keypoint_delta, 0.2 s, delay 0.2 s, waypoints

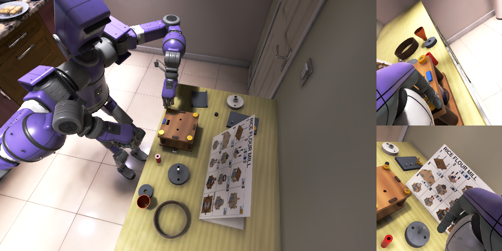R -201 623 334, 0 100 0, 99 0 13, 28, tips 15 17 124, 15 76 125, 6 44 74, -10 40 66. L -95 811 676, -1 100 0, 13 0 99, 24, tips 15 -19 125, 17 -74 126, 7 -44 74, -10 -40 66. Base. Camera 1786, 1 83 55, 100 -1 0

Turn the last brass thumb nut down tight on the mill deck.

R501500499501500500501501500t500500500m500500500r500500500 L502501500500500505500500496t500500500i497495500m500500499r500500500 B500500500
